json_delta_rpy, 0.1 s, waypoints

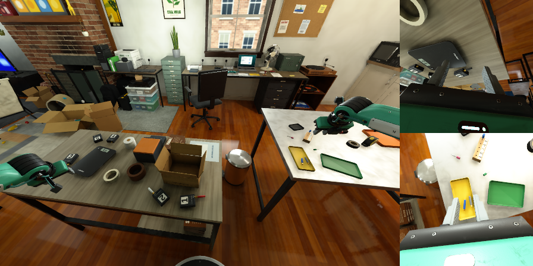R 644 -599 286, 43 -25 -87, -23 -96 16, 28. L 481 642 155, 36 35 -87, -68 74 1, 67. Base. Head 0 40. Camera 138 -3 710, 76 0 -64, 0 -100 0

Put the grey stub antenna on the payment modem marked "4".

{"right": {"position": {"x": 0.7, "y": 0.9, "z": 0.1}, "rotation": {"roll": 0.1, "pitch": 0.0, "yaw": -0.3}}, "left": {"position": {"x": 0.5, "y": 1.6, "z": -1.6}, "rotation": {"roll": -0.3, "pitch": 0.4, "yaw": -0.5}}, "base": {"forward": -2.4, "left": -24.9, "turn_left": 0.0}, "head": {"pan": 0.1, "tilt": 0.0}}
